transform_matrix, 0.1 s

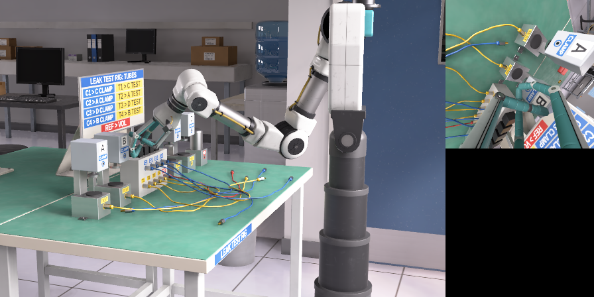R 642 -75 165, 65 -10 -76, 75 -11 66, 29, tips 0 53 154, 5 1 197, -5 1 198. Base. Camera -22 1854 562, 20 -96 -18, -98 -20 0
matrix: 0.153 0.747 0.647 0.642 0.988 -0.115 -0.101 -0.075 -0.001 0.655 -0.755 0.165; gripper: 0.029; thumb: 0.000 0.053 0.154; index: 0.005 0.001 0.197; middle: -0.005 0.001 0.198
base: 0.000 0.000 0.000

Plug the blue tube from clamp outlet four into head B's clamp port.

matrix: 0.153 0.746 0.648 0.639 0.988 -0.115 -0.102 -0.074 -0.001 0.656 -0.755 0.165; gripper: 0.014; index: 0.000 0.000 0.196; middle: -0.001 0.000 0.196
